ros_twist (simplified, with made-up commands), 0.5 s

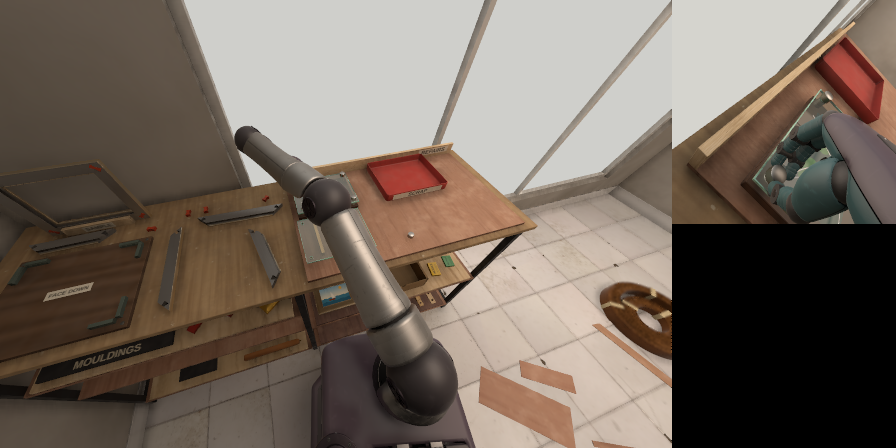R 685 275 68, 1 0 -100, 45 -89 0, 10, tips 15 35 123, 23 63 125, 5 57 123, -10 40 59, -21 40 54. Base. Camera 19 152 613, 64 -3 -77, -5 -100 0

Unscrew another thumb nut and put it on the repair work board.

twist: {linear: {x: -0.001, y: -0.002, z: -0.001}, angular: {x: 0.00, y: 0.00, z: 1.60}}
gripper: {position: 0.000}
thumb: {thumb_x: 0.000, thumb_y: 0.000, thumb_z: 0.000}
index: {index_x: 0.000, index_y: 0.000, index_z: 0.000}
middle: {middle_x: 0.000, middle_y: 0.000, middle_z: 0.000}
ring: {ring_x: 0.000, ring_y: 0.002, ring_z: -0.003}
little: {little_x: -0.001, little_y: 0.002, little_z: -0.002}
cmd_vel: {linear: {x: 0.000, y: 0.000}, angular: {z: 0.000}}
